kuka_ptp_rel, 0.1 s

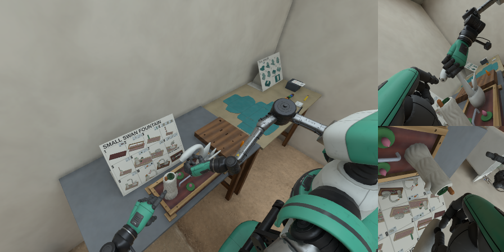R joints 99 -1 -111 94 20 -58 -10, 523 184 203, 99 -8 -12, 1 86 -51, 1, tips 18 34 107, 19 55 108, 7 44 67, -10 42 59, -21 40 53. L joints 35 65 -36 55 160 -94 -103, 453 398 160, 19 -74 -64, -17 62 -77, 71, tips 15 11 123, 16 -106 124, 6 -44 77, -10 -41 66, -22 -39 59. Torso joints 311. Base. Camera 158 558 889, 51 -53 -67, -69 -72 4

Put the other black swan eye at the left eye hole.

L: GRIP(70.9)
L: SET_middle({middle_x -0.2, middle_y -0.3, middle_z -1.3})
